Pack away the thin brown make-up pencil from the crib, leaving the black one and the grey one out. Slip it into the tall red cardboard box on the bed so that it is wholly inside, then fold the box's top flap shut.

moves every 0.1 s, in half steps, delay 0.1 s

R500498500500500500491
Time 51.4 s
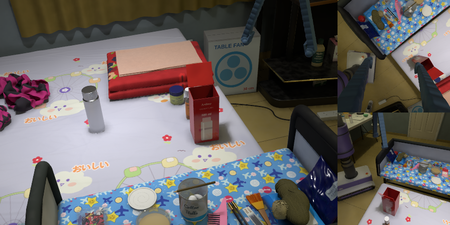C536 R584653541500600500414500551190e670483538

R493504488499502504500
R485514473499506512479
R475524454498512518500
R464532439496516524483
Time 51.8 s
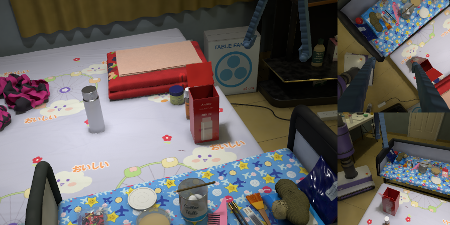C536 R580656535493600500417495555165e671482536

R456540429495518528500
R455542424492518530482
R456542422489518531500
R453542423485520529481
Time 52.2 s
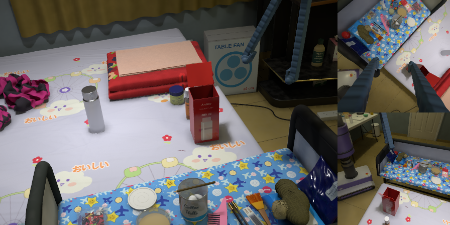C536 R572665521476597498426483565133e671482530

R454542418484520528500
R453544420483518529481
R458540426482516527500
R464534432483516522500
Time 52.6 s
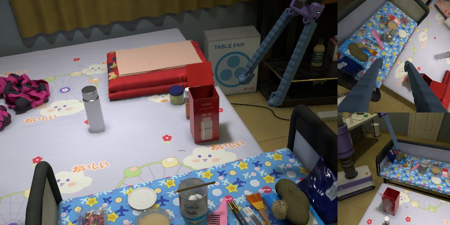C536 R562675506457590493440477576098e665487523

R468530430484514520484
R463534429481512521500
R458540426478512522483
R456546422474512524500
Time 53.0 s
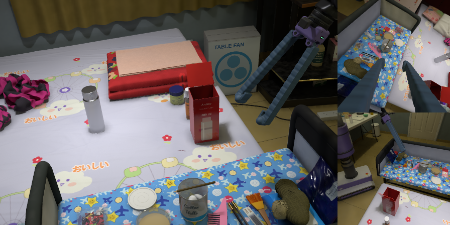C536 R554682491444582489452479585077e655495515

R454548421473512525483
R454550425472514524500
R454554428473512523485
R455560434475510522500
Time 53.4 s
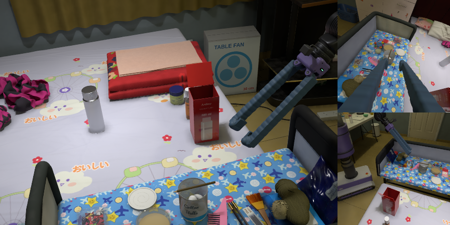C536 R544693475430569482465489593045e641511503

R457564442477510520494
R463566455480508518500
R466574475486506514500
R475566488491504510500
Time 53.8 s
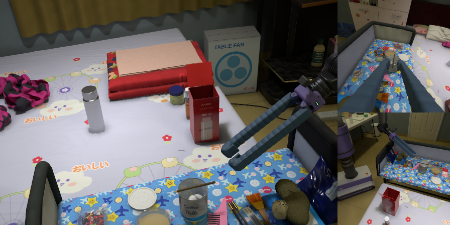C536 R535707464421558479472498596031e627536491

R483552493494502508500
R491530496497502505500
hold
hold
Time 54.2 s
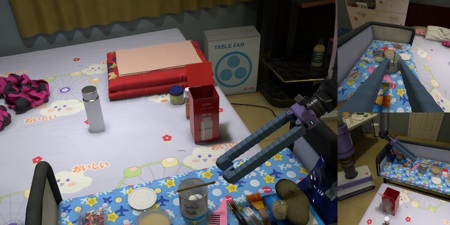C536 R532717463418553479475500597031e620553486

hold
hold
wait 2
R502494501
hold
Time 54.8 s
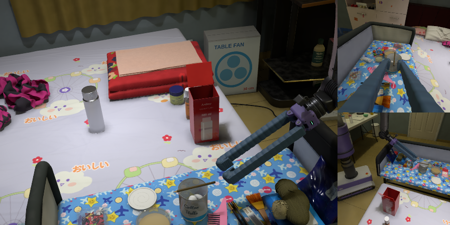C536 R532717463418553478475500597031e620553486

hold
hold
R487510498500500500497
R472524495500500500495
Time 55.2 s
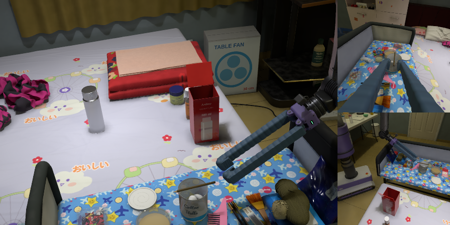C536 R532717463418553478475500597031e620553486

R465532495
R466530494
R469526496
R472522495
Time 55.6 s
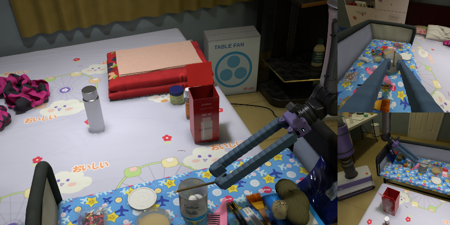C536 R525724461418553479475500597026e617559486

R485512497
R496502499
hold
R499494502500500500473
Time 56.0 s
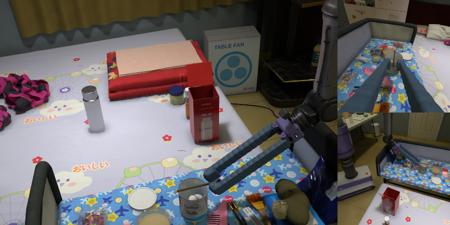C536 R521727461418553479475500597026e616563487

R500496500
R502496501
hold
hold
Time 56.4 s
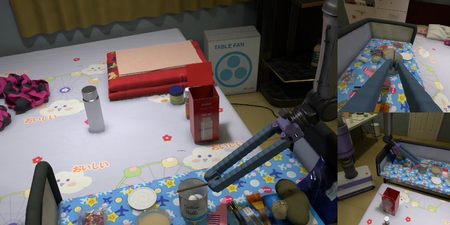C536 R521727461418553479475500597006e616563487

hold
R506472502
R511444505
R516418516498502496500
R514410529495508489500
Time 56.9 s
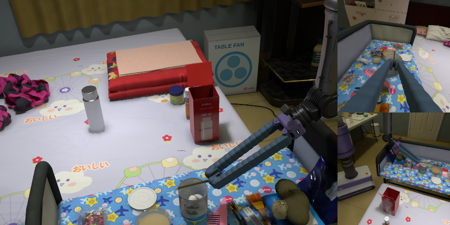C536 R522722461418553479475500597006e618558487

R511420548492514483500
R507440565490520476500
R501458573487522472500
R503468574487524472500
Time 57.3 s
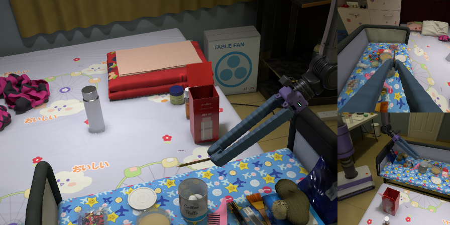C536 R524706470422560482484508598006e625536495

R501472573487526472500
R500474572486526474500
R501472570488526475500
R501472573488526475500
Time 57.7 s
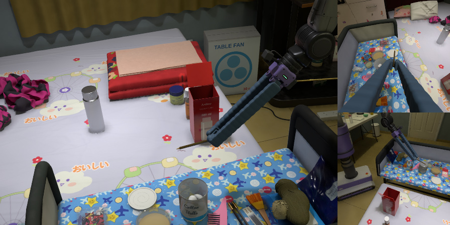C536 R525700486432573489504519598006e631522507

R500474572488526475500
R500474572487528477500
R501472570487528479500
R501474570487528479500
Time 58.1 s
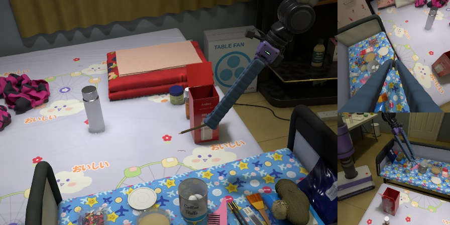C536 R525695501444583493527526593006e636513518

R501474570487528479500
R501476573487528477500
R503476577488528478500
R500476575487528479500
